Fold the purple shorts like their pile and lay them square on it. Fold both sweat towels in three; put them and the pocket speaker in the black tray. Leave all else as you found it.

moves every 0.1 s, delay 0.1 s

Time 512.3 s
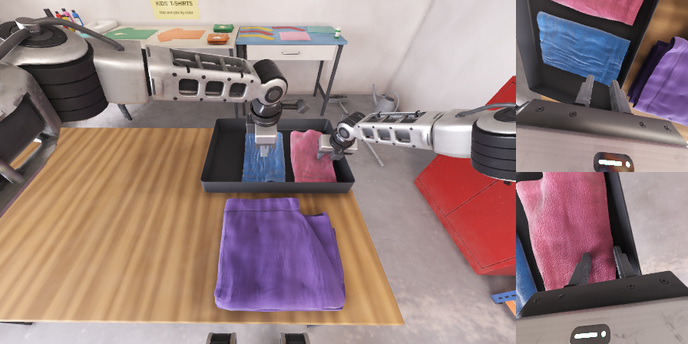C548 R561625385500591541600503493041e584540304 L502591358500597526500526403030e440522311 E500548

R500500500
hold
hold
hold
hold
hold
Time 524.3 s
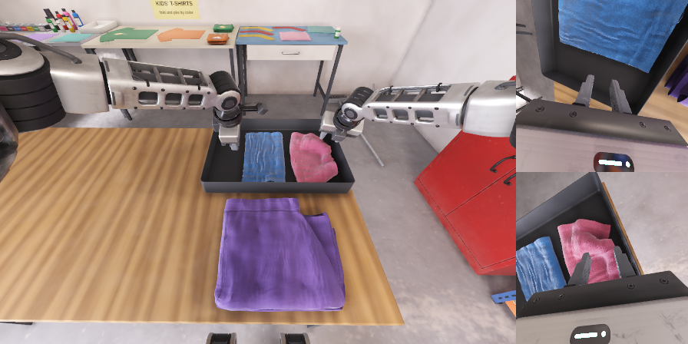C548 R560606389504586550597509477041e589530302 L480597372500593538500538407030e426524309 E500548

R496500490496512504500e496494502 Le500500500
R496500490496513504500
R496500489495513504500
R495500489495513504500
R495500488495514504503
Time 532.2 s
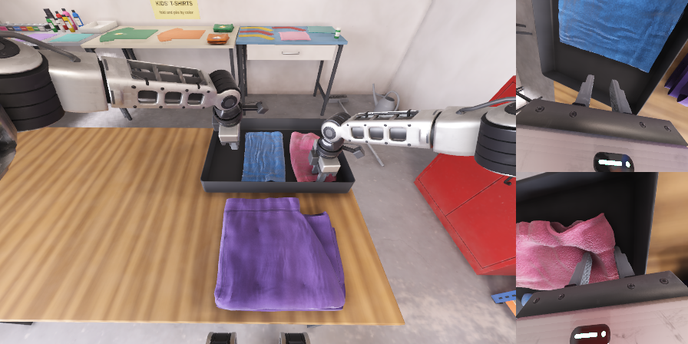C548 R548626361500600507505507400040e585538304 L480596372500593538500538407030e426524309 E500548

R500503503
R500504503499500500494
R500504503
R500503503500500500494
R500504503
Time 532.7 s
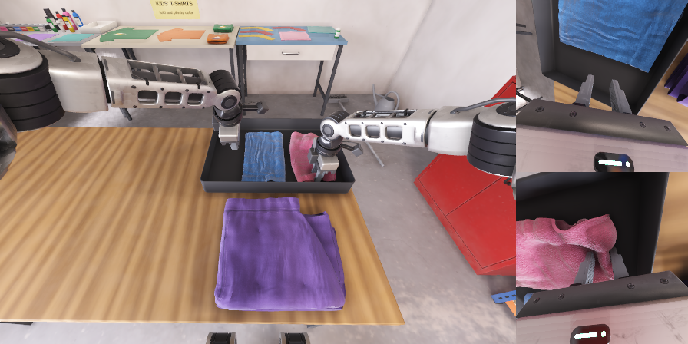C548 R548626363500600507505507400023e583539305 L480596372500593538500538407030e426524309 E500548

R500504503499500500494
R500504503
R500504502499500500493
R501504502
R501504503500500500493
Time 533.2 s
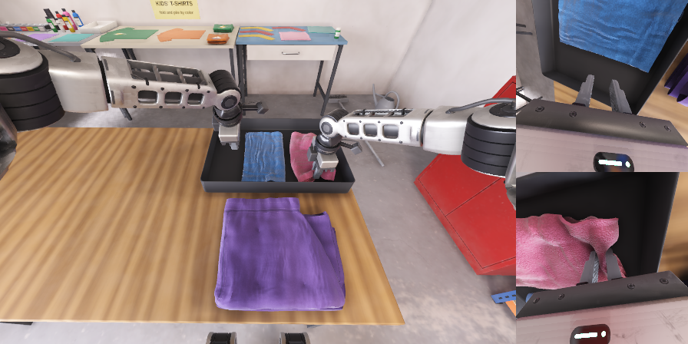C548 R547626364500600507505507400015e582540305 L480596372500593538500538407030e426524309 E500548

hold
R500504500500499500494
R500504500499499500494
R501504500499500500495
R501504499500500500495
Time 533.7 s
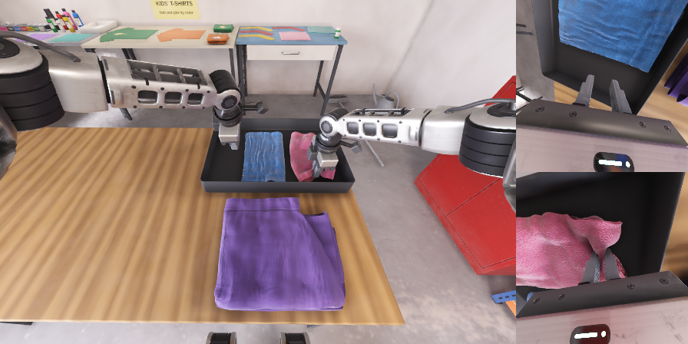C548 R547626365500600507506507400011e581540305 L480596372500593538500538407030e425524309 E500548

R501504499500500500495
hold
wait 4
R500497501500500500500
R501494501
R501491501501500499500
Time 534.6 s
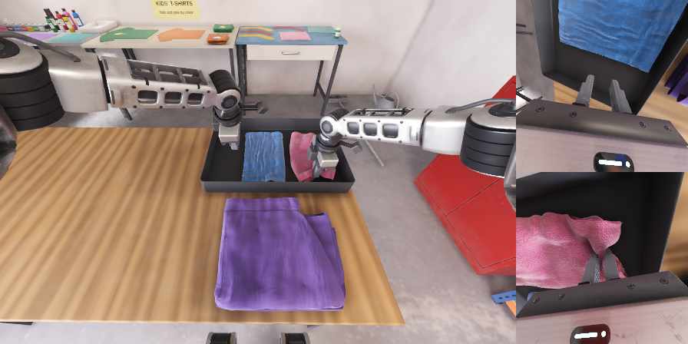C548 R547625365499600507505507400010e582540305 L480596372500593538500538407030e426524309 E500548

R501488502
R501485503502500500500
R500483504
R500483504502501500500
R500482504
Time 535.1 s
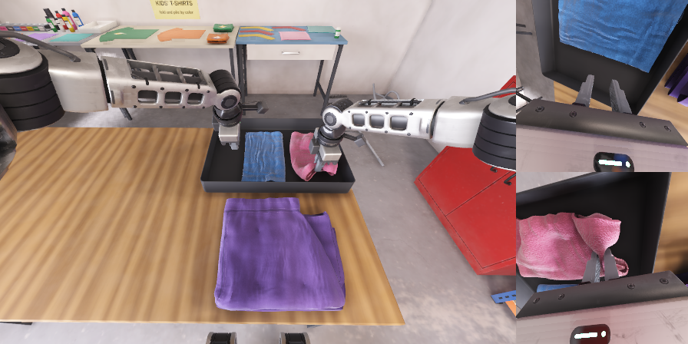C548 R548618366500600510505510401009e584536305 L480596372500593538500538407030e425524309 E500548

R500481504502500500500
R501479505502500500500
R501479506502500500500e502486500
R500479506502501500500
R499478507503501500500
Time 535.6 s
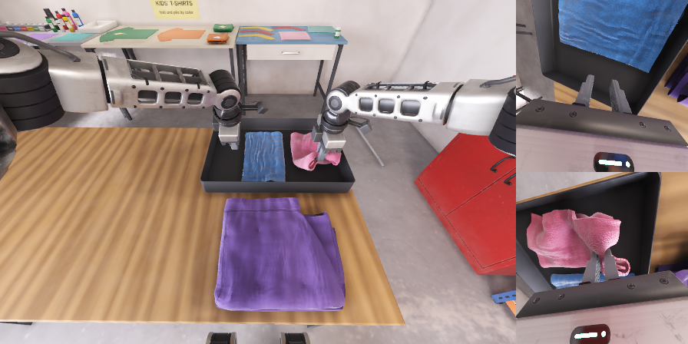C548 R548608369500599513504513401009e585530304 L480596372500593538500538407030e425524309 E500548

R500477507503500500500
R501477508503500500500
R500476509504501500500
R500476510505501500500
R500476510505501500500
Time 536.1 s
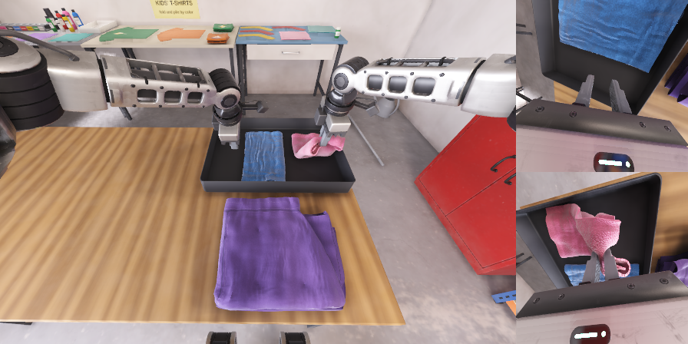C548 R548595373500598518503518402009e586524304 L480596372500593538500538407030e425524309 E500548

R501476512505501500500
R500476513505501500500
R500477514505501500500e496489501
R500476514506501500500e497488500
R500476513506501500500e497489500
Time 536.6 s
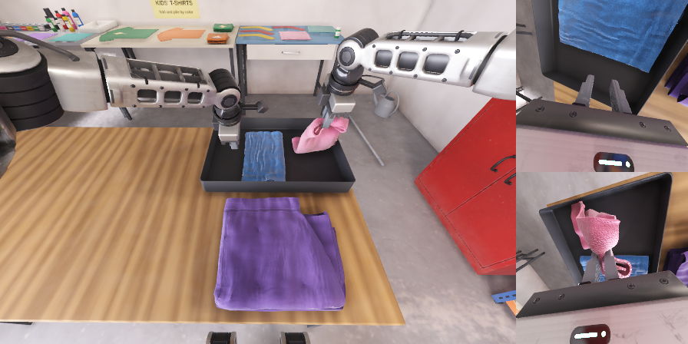C548 R548583379501596526502526404009e585520304 L480596372500593538500538407030e425524309 E500548

R500477513505501500500
R500476513505500501500
R499476512505500501500
R500476510506501500500
R500477509506501500500
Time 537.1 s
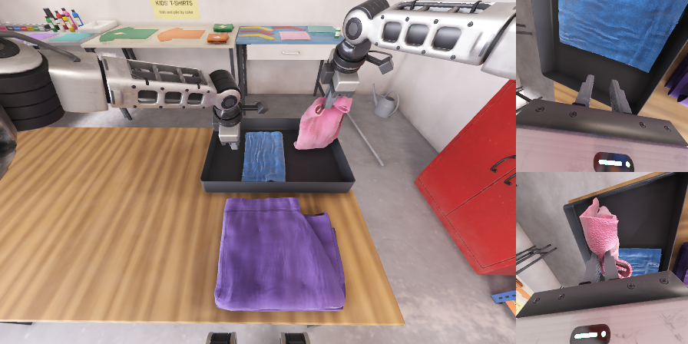C548 R548570386500594535501535406009e584515304 L480596372500593538500538407030e425524309 E500548

R500477508506500500500
R500478508506500500500
R500479507506500500500
R500479507506500500500e500489497
R500480507506500500500
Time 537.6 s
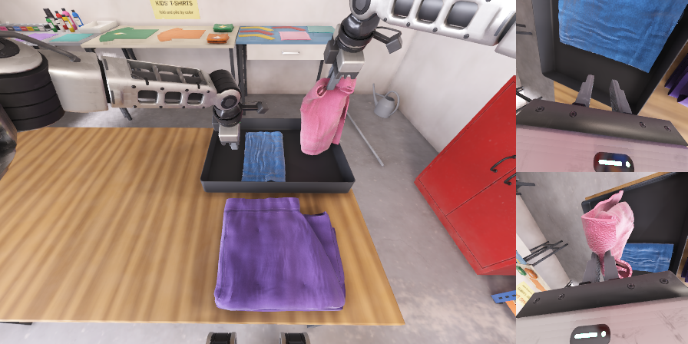C548 R548558390500590544500544410009e583511303 L480596372500593538500538407030e425524309 E500548

R500481506506500500500
R500482505505500500500
R500483505505500500500
R500484504505500500500
R500485504505500500500
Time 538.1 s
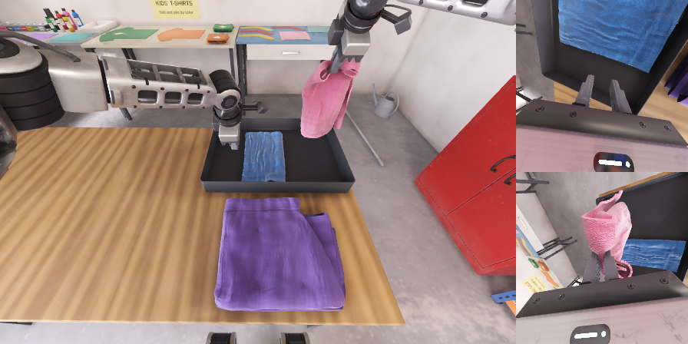C548 R548549393500585552500552415009e583507302 L480596372500593538500538407030e425524309 E500548

R500486504504500500500
R500488503503500500500
R500493501
hold
R500499500501500500500
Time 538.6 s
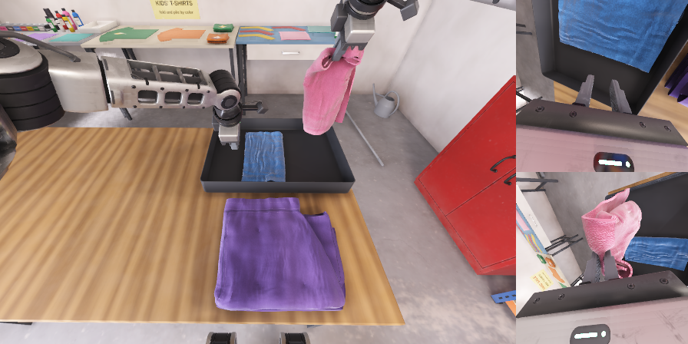C548 R548542394500582557500557418009e584505301 L480596372500593538500538407030e425524309 E500548

hold
hold
hold
hold
hold
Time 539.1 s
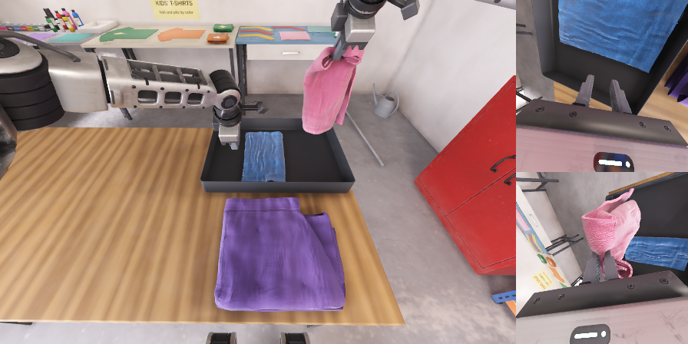C548 R548542394500582557500557418009e584505301 L480596372500593538500538407030e425524309 E500548

hold
hold
hold
hold
hold
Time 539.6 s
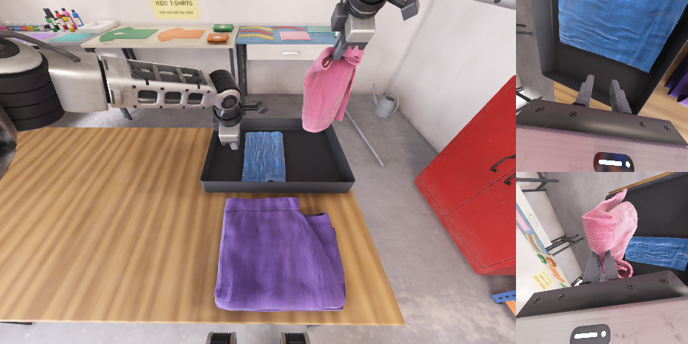C548 R548542394500582557500557418009e584505301 L480596372500593538500538407030e425524309 E500548

hold
R500500501
hold
R500500500
hold
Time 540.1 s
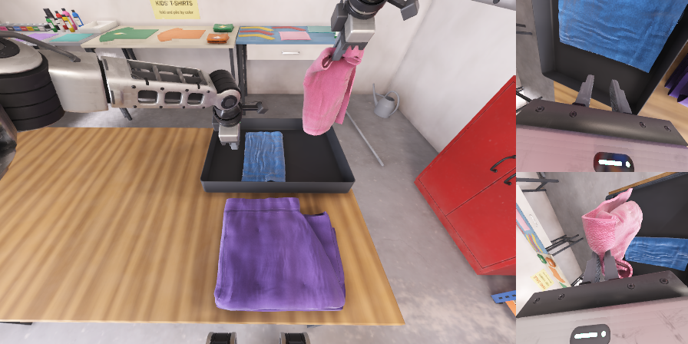C548 R548542394500582557500557418009e583505301 L480596372500593538500538407030e425524309 E500548

hold
hold
hold
hold
hold
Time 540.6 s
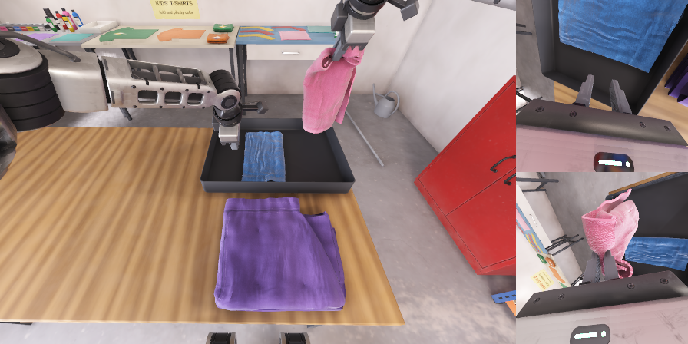C548 R548542394500582557500557418009e584505301 L480596372500593538500538407030e425524309 E500548

hold
hold
hold
hold
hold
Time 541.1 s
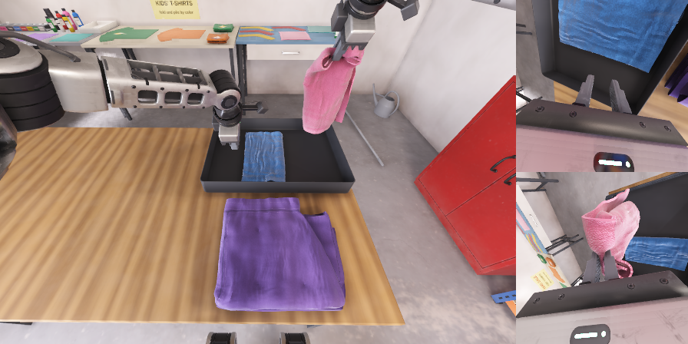C548 R548542394500582557500557418009e584505301 L480596372500593538500538407030e425524309 E500548

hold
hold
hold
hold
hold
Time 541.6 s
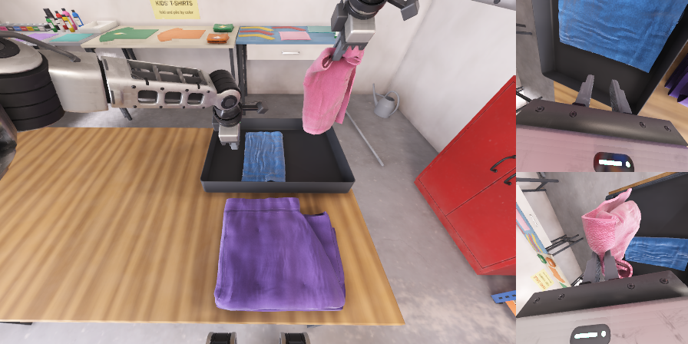C548 R548542394500582557500557418009e584505301 L480596372500593538500538407030e425524309 E500548

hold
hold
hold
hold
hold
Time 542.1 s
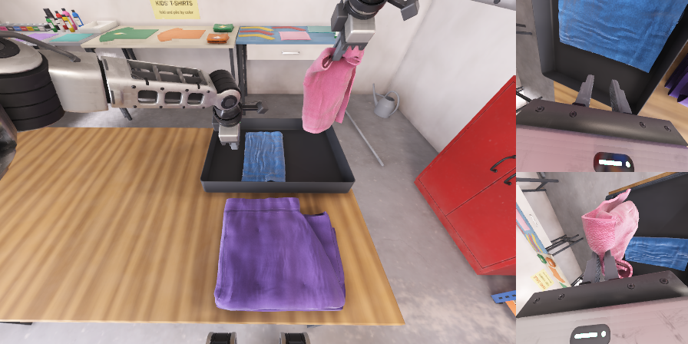C548 R548542394500582557500557418009e584505301 L480596372500593538500538407030e425524309 E500548

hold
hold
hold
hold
R499502502502500500500 L500499500500500499500
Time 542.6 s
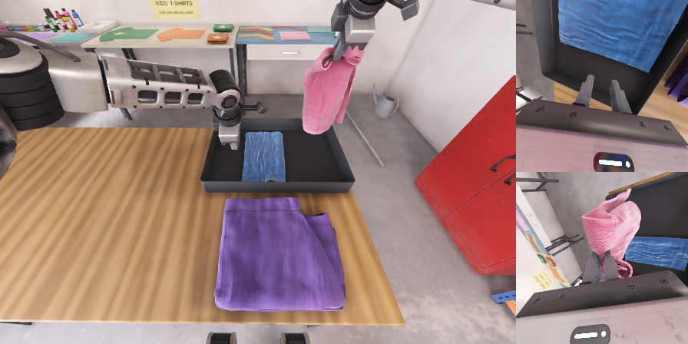C548 R548542394500582557500557418009e584505301 L480596372500593538500538407030e425524309 E500548

R498504504503500500500 L500497499500500498500
R497506505504500500500 L500496499500501497500
R496506505505500500500 L500496499500501496500
R497507506506500500500 L500495499500501496500
R498508507506500500500 L500495499500501496500
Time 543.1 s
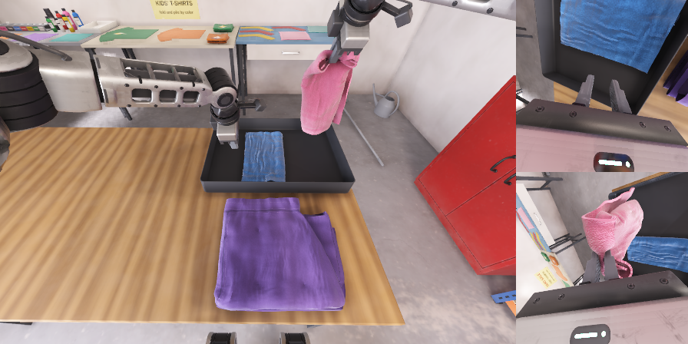C548 R547544396500579561500561421009e584507301 L480595372504593538501538407030e423524308 E500548

R497508508507500500500 L500494500500501496500
R496508508507500500500e499501502 L500494499500501495500
R496508509507500500500 L500494499501501495500
R496508509508500500500 L500494499501501495500
R496509510508500500500 L500493499500501495500
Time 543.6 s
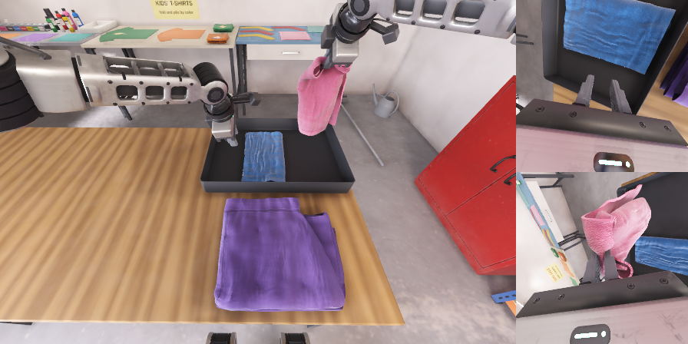C548 R545549400500572569500569428009e584509302 L480592371513592538502538408030e418524307 E500548

R497509510508500500500 L500493499500501494500
R496509510508500500500 L500493498500501494500
R496509510508500500500 L499494498500501494500
R497509510508500500500 L500493499500501495500
R497507511508500500500 L500494499500501495500
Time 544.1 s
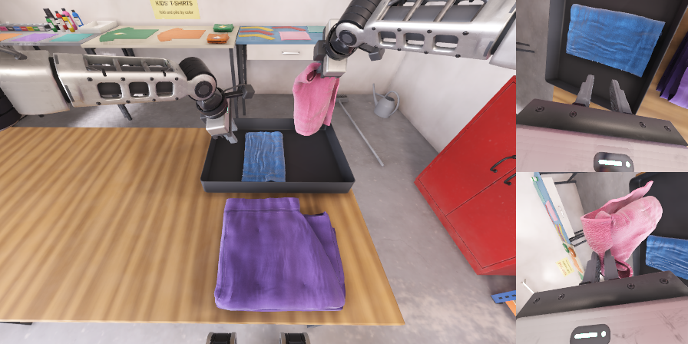C548 R543554406500562579500579438009e583513303 L480588371523590538504538408030e413524305 E500548

R497507510507500500500 L501493498500501495500
R497507510507500500500 L500494498500501495500
R498506510507500500500 L500494499500501495500
R499505509507500500500 L499495499500501496500
R499504508506500500500 L500495499500501496500
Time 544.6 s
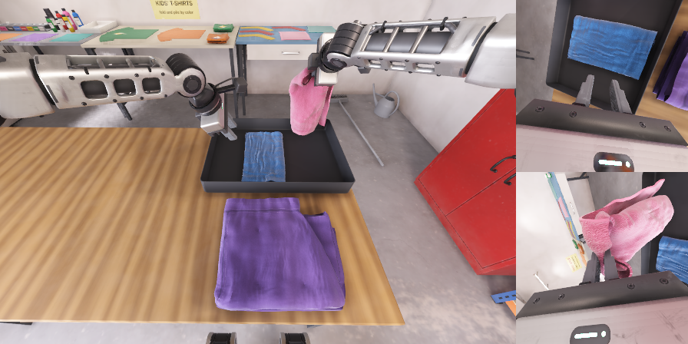C548 R541558411500552586500586448009e581517305 L480585370531587538506538408030e409525303 E500548

R498504508506500500500 L500495499500500496500
R499504507505500500500 L500496500500500497500
R499504506504500500500 L500497499500501498500
hold
L500499500500500499500
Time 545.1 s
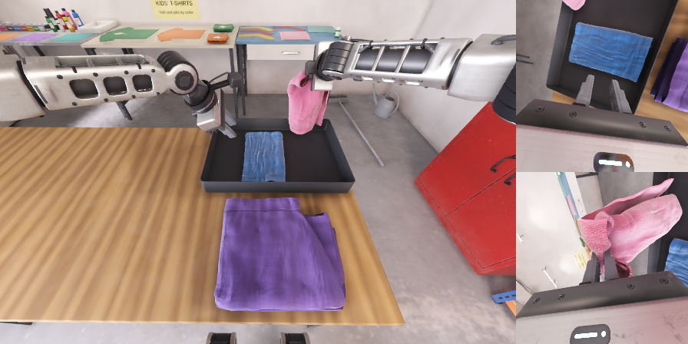C548 R541561415500544590500590456009e579522306 L480583370537585537507537408030e406525302 E500548

hold
hold
hold
hold
hold
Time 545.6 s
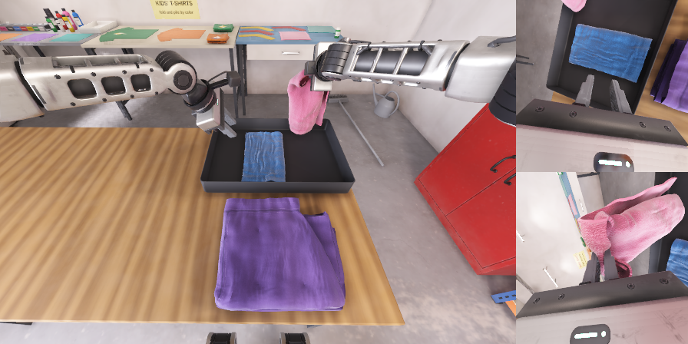C548 R541561415500544590500590456009e579522306 L480582370538585537508537408030e406526301 E500548

hold
hold
hold
hold
hold
hold
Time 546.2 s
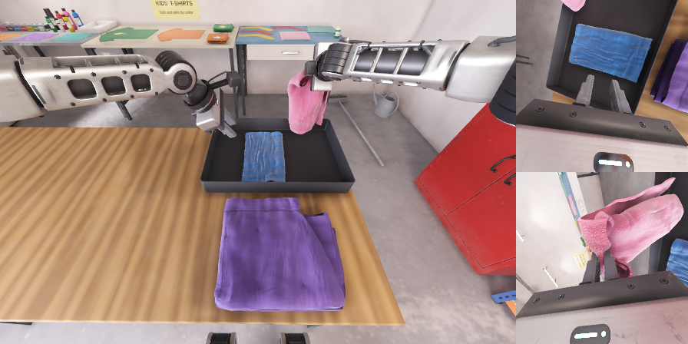C548 R541561415500544590500590456009e579522306 L480582370538585537508537408030e406526301 E500548

hold
hold
hold
hold
hold
